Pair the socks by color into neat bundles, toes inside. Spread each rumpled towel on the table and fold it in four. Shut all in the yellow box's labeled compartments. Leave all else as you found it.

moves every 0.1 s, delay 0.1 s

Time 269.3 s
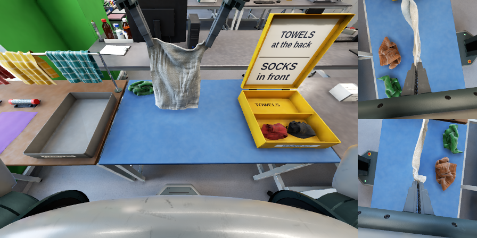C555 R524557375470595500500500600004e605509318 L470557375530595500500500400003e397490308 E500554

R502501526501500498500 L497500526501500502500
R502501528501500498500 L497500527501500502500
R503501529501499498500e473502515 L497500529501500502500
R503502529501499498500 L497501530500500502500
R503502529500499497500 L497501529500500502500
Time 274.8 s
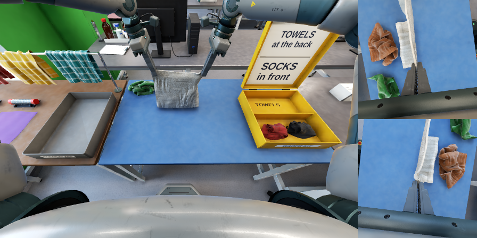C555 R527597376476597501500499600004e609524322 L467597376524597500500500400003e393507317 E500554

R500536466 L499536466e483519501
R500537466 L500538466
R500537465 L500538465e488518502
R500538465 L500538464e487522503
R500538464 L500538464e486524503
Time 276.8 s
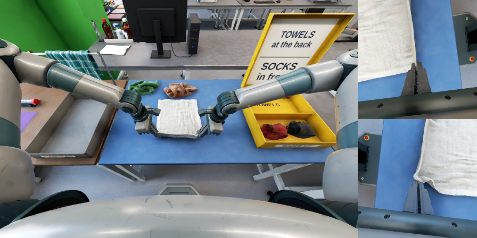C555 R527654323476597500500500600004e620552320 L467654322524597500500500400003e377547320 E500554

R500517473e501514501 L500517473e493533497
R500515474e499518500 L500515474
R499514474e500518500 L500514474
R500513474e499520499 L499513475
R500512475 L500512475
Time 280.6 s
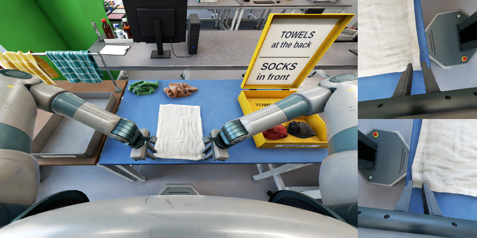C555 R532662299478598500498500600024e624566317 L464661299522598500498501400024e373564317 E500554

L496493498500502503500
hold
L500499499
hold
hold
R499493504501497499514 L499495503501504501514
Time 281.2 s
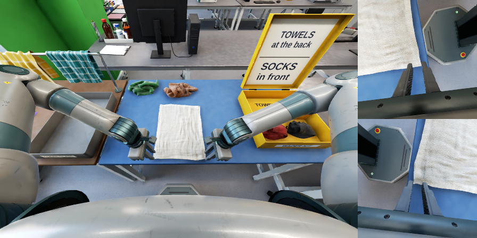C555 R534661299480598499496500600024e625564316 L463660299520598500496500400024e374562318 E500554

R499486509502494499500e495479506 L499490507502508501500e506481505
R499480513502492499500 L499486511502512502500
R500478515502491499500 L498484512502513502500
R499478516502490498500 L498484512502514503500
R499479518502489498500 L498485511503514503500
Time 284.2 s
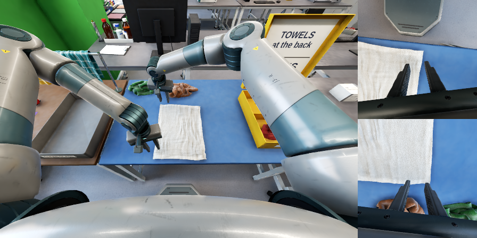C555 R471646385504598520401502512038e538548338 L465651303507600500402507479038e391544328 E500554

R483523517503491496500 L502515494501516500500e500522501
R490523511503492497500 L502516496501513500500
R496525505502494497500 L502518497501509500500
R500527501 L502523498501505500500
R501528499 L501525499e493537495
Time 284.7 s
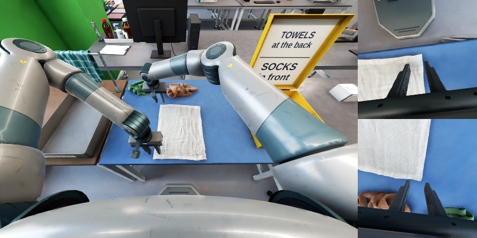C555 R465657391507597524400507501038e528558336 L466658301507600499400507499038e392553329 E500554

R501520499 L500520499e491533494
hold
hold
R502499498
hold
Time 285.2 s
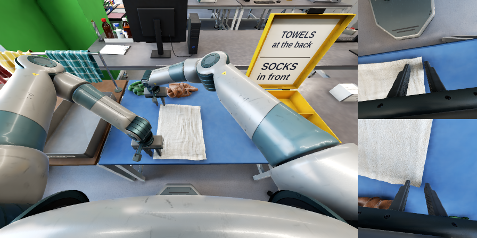C555 R465663391507597524400507500038e527562335 L466664301507600500400507500038e390561327 E500554

hold
hold
hold
L502499500
R502498499
hold
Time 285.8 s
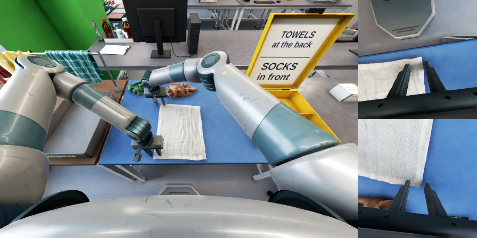C555 R465663391507597524400507500038e527562335 L466664301507600500400507500038e390561327 E500554

hold
R501499499
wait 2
R501500499 L501500499
R501501499 L501501499
R501502499 L501502499
R501502499 L501502499
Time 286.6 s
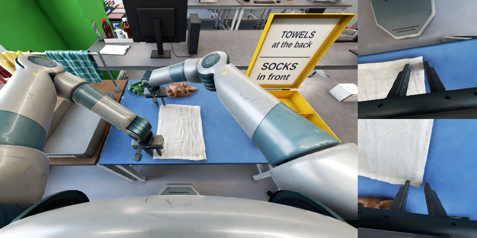C555 R465663391507597524400507500038e527562335 L466664302507600500400507500038e390561327 E500554

R501502500 L501502499
R501502500 L501502499
R502503500 L501502499
R502503500 L501502499
R502503500 L501502499
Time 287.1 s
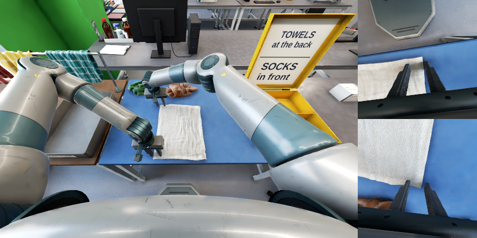C555 R465665392507597524400507500038e527564335 L466665302507600500400507500038e390562327 E500554

R501502500 L501502499
R501502499 L501502499
R501502499 L501502499
R501503500 L501503499
R501503500 L501503499
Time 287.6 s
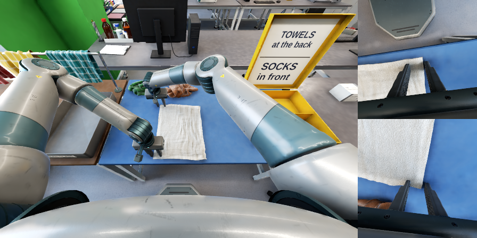C555 R465666392507597524400507500038e527565335 L467666302507600500400507500038e390563327 E500554

hold
hold
hold
R501503500501500500492 L500501499500500500492
hold
R502502499501500500492
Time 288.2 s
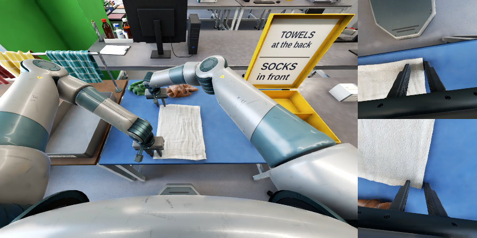C555 R465666393507597524400507500030e526565335 L466667302507600500400507500038e390564328 E500554

R501501499500501500492
R501501499500500500492
R500502499500500500492 L500502499500500501492
R500502499500500501492
R500502499500500501494 L500501499500500501492
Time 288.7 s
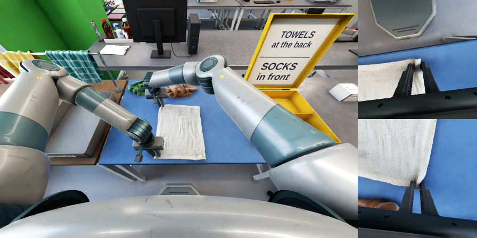C555 R465666393508597525400508500011e526565335 L467667302508600500400508500022e390564328 E500554

R500502498500500501495
L500502499500500501494
R500502498500500500497
L500502499500500501497
hold
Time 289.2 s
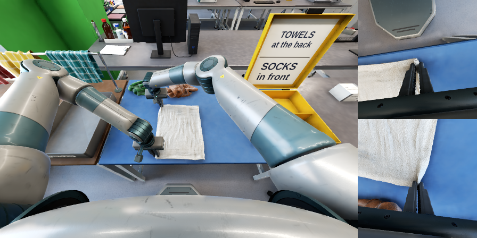C555 R465666393507597525400508500004e526565335 L467667302507600500400507500007e390564328 E500554

R500503499500500501500 L500502499500500500497
hold
R501502498
hold
L500501499
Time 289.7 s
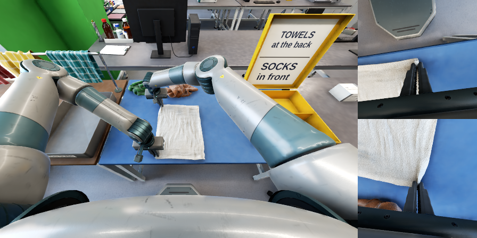C555 R465666393507597525400507500004e526565335 L467667302508600500400508500006e390564328 E500554

hold
L500502499
hold
R500503499
L500501499
R500502498
hold
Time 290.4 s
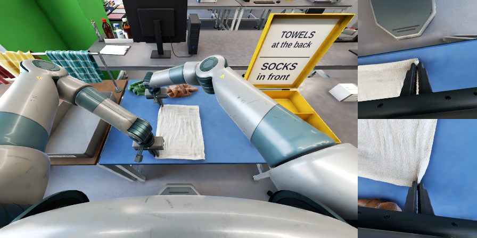C555 R465666393507597525400507500004e526565335 L467667302508600500400508500006e390564327 E500554

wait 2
R503495498500500502500 L502495499500500502500
R505489498500500503500 L504488499500500504500
R508482499499500504500 L506481498500500505500
R511478499499500505500 L509478498500500505500
R512476499499499505500 L511477498500500505500
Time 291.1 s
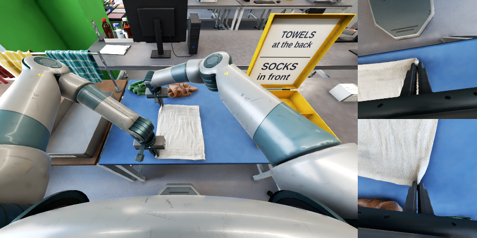C555 R467663392504597524400504500004e532560337 L468663301504600500400504500005e395560330 E500554

R513477498500499505500 L512477498500499505500
R515476499499499505500 L515477499500500506500
R519476498498500505500 L518476499500500506500
R523475499498500506500 L523476499500500506500e541476512
R527475498498500506500 L527476499500500506500
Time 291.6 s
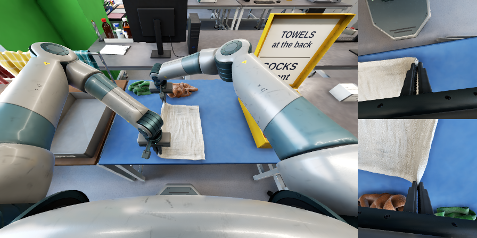C555 R473653392497597523400497499004e545552339 L473653301496600500400496500005e408552335 E500554

R530477498498499507500 L530478498500500507500
R532481497498499507500 L532481498500500507500
R535485497497499508500 L535484498500500508500
R538487498497499509500 L538488499500500508500
R540490498497499510500 L541490499500500509500
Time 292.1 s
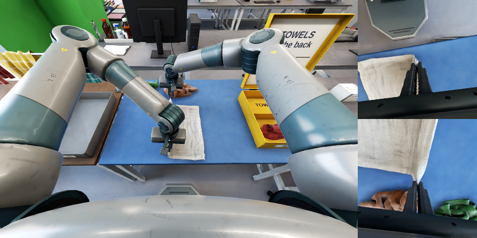C555 R485645392487597520401487499004e566548340 L486645301486599500401486500005e430545339 E500554

R542493498498499510500 L542493499500500509500e562493499
R541496497498499510500 L541496498500500510500e563497496
R539500497498499510500 L539500498500500510500
R537506498498499511500 L537507498500500510500
R535512498498498511500e544522486 L535512499501500510500
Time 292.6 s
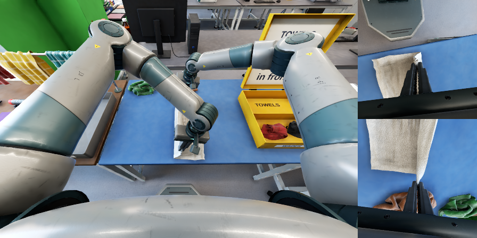C555 R502643391473595517404473498004e589551335 L502644301472596499404472500005e456545337 E500554

R532517498498499510500 L532517499501500509500
R529518498498499510500 L529518499501500509500
R526519498498499509500 L526519499501500508500e538529489
R523518498499499508500 L523518499500500507500e528537490
R520518498499499507500 L520518499500501506500
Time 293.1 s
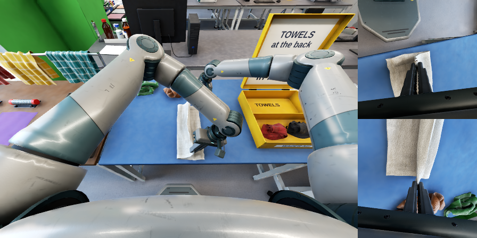C555 R515651391460591513409460497004e603561329 L515651301459591499409459499005e474554333 E500554

R517517498499499506500 L517518499500501505500
R515518498498499505500 L515518498501501504500e521527489
R514517498499500505500 L514518498501500504500e517533489
R512517498499500504500 L512518499501500504500e515533489
R511516499499500504500 L510517500500500504500
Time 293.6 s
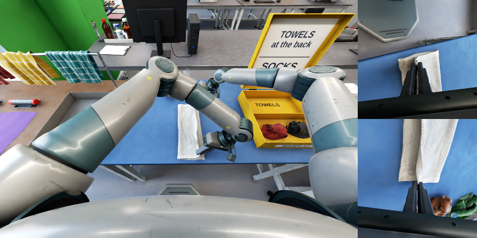C555 R522659391452587511412452497004e609569325 L523659301452588499412452500005e483567328 E500554

R506511499 L507511499
L503505499
L500501499
hold
hold
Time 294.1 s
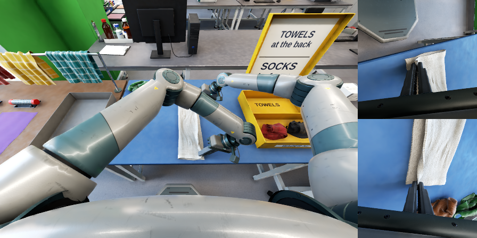C555 R524662391450586510414450497004e610572324 L525663301449586499414449500005e485571326 E500554

hold
R500499499
hold
L498499499
hold
hold
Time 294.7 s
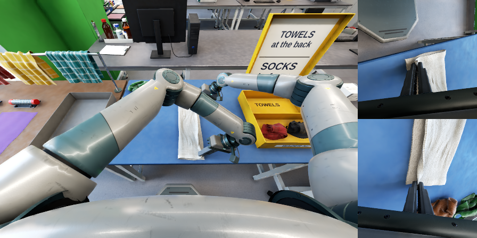C555 R525662391450586510414450497004e610572324 L525663301449586499414449500005e485571326 E500554

hold
hold
R500499499 L501500499
R501499499 L502500498
R502499499 L503500498
R503499498 L503500498e502505498
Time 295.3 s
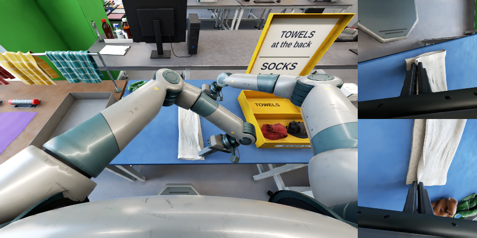C555 R525663391450586510414450497004e610573324 L526663301449586499414449500005e486571326 E500554

Le500506499
hold
R499499499500499500500
hold
hold
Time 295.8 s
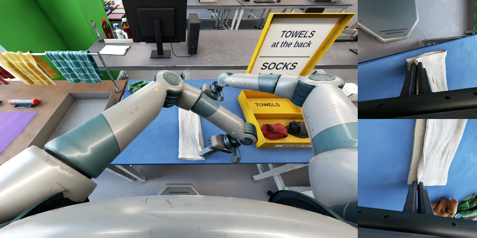C555 R526662391450586509414450497004e611573324 L526663301449586499414449500005e486572326 E500554

hold
hold
hold
R499499499500500500516 L499499499501500500515
hold
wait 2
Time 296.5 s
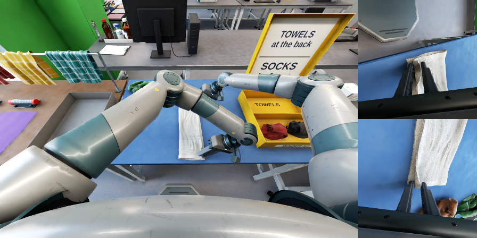C555 R526663391450586509414450497020e610573324 L526663301449586500414449499020e486572326 E500554

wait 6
R498498499
hold
hold
hold
hold
R510497498501501496500 L510498499500500495500
R520495498501501492500 L519496499500500491500
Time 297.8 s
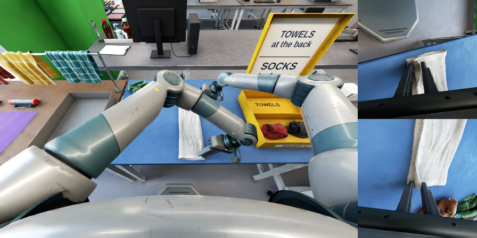C555 R526662391450586509413450497020e610572324 L527663301450587500413450499020e486572326 E500554

R523492499500503489500 L521493499500500488500
R518490499498504488500 L516491499500501488500
R510487499497506488500 L510489499500501488500
R506484499496508488500e485475512 L506486500499500487500
R504481500495510487500e482472512 L504483500500500487500
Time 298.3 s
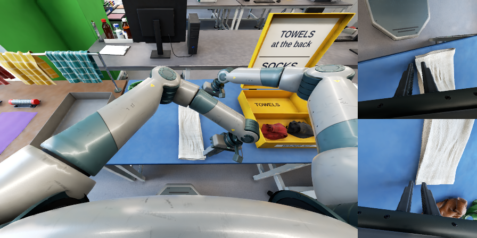C555 R533658391465593510406465504020e610563326 L534659301466594500406466500020e481569329 E500554

R504480499494511487500e479473513 L503480500500499486500
R502481499494514489500e479476512 L502479500500498488500
R501484499494517492500 L500479501500495491500
R500486499495520494500 L495478501500492493500
R498487499496521496500 L490479501501490495500
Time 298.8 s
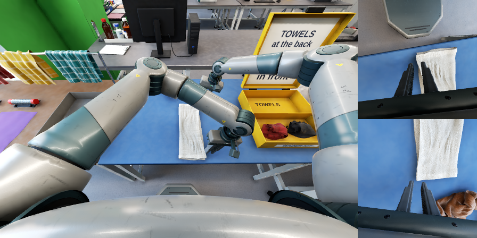C555 R534651391481598508406480526020e603552330 L535651302481598499402481496020e472564333 E500554

R496487498496523496500 L483478503501489495500
R493487498496524497500 L478477504501489496500
R491488498496524497500 L471477506501489496500
R489488498496524497500 L466478507501489496500
R488489498496524497500 L461479508501489496500
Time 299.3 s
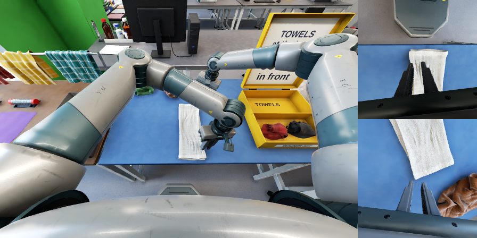C555 R532647391488599507419486557020e598547332 L525642304488599499403488480020e457558337 E500554

R486490498496524496500 L457480508501489496500
R486491498497523496500e476490508 L454481509501489496500
R485493497497522497500e476492508 L452482509501490496500
R485494497497521497500 L451483509501490497500
R485494497497519498500 L451485509501491497500
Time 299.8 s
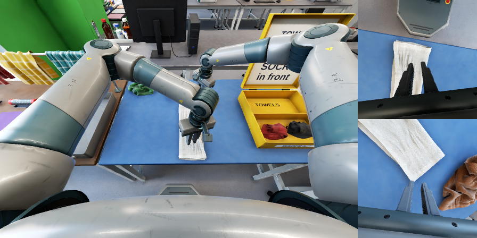C555 R527644390495600505442493581020e589543335 L507635308495600499407495465020e433554339 E500554

R485495497497517498500 L453486509501492498500
R486496497497516498500 L454488509501493498500
R486497497498515498500 L456489508500493498500
R486497497498514498500 L457490508500493498500
R487498497498513498500 L459491507500494498500
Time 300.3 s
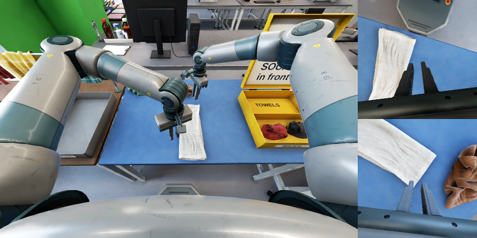C555 R521643389499600502463498593020e582542337 L488630312499600500411499455020e409551335 E500554

R487498497498512498500 L462492506501494498500
R491499497499508499500 L474494504
hold
R500499499
R502499499500501500500
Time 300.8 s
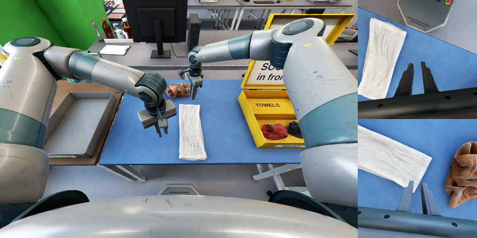C555 R518643389501600500473500596020e578542338 L478628314501600500413501450020e396550331 E500554

hold
R500499499 L500500499
hold
R500500499500501500522 L496499501
R500503500499503500500 L490498503
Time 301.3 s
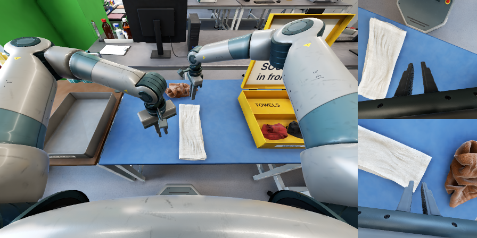C555 R518643389501600500474501597031e577542338 L478628314501600500413501450020e396550330 E500554

R501507501499505500500 L483496507
R500510502498507500500 L477496509e474495487
R500512502498509500500 L472495511
R500515501498511500500 L469495512
R501518501498512500500 L465495514
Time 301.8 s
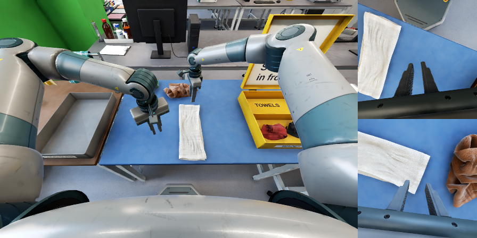C555 R518648390501600497485503599042e575547338 L468627318501600500413501450020e385549325 E500554

R501520501498513500500 L463494515
R501521501498512500500 L462494516
R500522500498509500500 L463494515500500501500
R500522499499506500500 L465494514
R500521499 L469494513
